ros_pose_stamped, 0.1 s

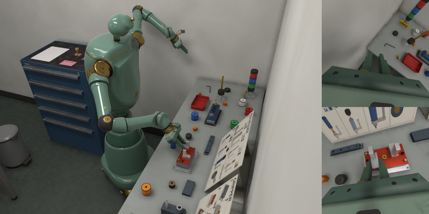R 586 -294 85, 67 -2 -74, -2 -100 0, 19. L 344 526 277, 60 26 -76, 41 -91 1, 19. Base. Camera 903 -1342 1157, -32 74 -59, 93 37 -4
right_pose: {position: {x: 0.5859, y: -0.2941, z: 0.0849}, orientation: {x: 0.933, y: -0.010, z: 0.359, w: 0.006}}
right_gripper: {position: 0.0193}
left_pose: {position: {x: 0.3441, y: 0.5255, z: 0.2771}, orientation: {x: -0.916, y: -0.201, z: -0.340, w: 0.067}}
left_gripper: {position: 0.0187}
base: {forward: 0.0000, left: 0.0000, turn_left: 0.000}

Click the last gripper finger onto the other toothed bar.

right_pose: {position: {x: 0.5863, y: -0.2941, z: 0.0827}, orientation: {x: 0.933, y: -0.010, z: 0.359, w: 0.006}}
right_gripper: {position: 0.0003}
left_pose: {position: {x: 0.3440, y: 0.5255, z: 0.2771}, orientation: {x: -0.916, y: -0.201, z: -0.340, w: 0.067}}
base: {forward: -0.0001, left: 0.0000, turn_left: 0.000}
